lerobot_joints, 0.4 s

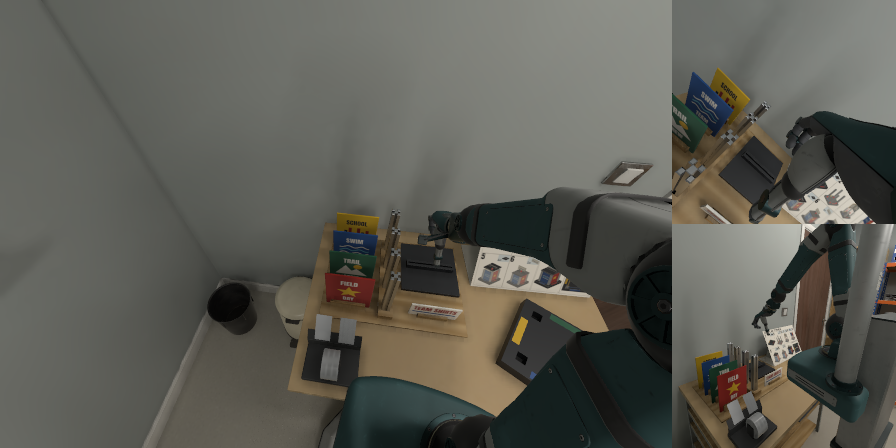R joints -9 5 134 5 -3, 492 80 358, 0 -3 -100, 98 19 -1, 63, tips 15 -12 123, 22 66 96, 5 67 101. Torso joints 789. Base. Head 18 50. Camera 13 196 937, 61 20 -77, 30 -95 0
{"j1.pos": -8.7, "j2.pos": 4.7, "j3.pos": 133.8, "j4.pos": 5.1, "j5.pos": -2.9, "grip.pos": 66, "thumb_x.pos": 15.3, "thumb_y.pos": -11.9, "thumb_z.pos": 123.1, "index_x.pos": 22.2, "index_y.pos": 65.8, "index_z.pos": 95.8, "middle_x.pos": 4.8, "middle_y.pos": 67.0, "middle_z.pos": 101.4, "t1.pos": 789.3, "forward.pos": 0.0, "left.pos": 0.0, "turn_left.pos": 0.0, "pan.pos": 17.8, "tilt.pos": 49.9}

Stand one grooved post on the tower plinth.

{"j1.pos": -11.7, "j2.pos": 11.2, "j3.pos": 122.4, "j4.pos": 23.0, "j5.pos": -14.3, "grip.pos": 66, "thumb_x.pos": 15.2, "thumb_y.pos": -12.0, "thumb_z.pos": 123.4, "index_x.pos": 22.3, "index_y.pos": 65.1, "index_z.pos": 95.0, "middle_x.pos": 4.8, "middle_y.pos": 66.1, "middle_z.pos": 100.6, "t1.pos": 789.3, "forward.pos": 0.0, "left.pos": 0.0, "turn_left.pos": 0.0, "pan.pos": 17.8, "tilt.pos": 49.9}
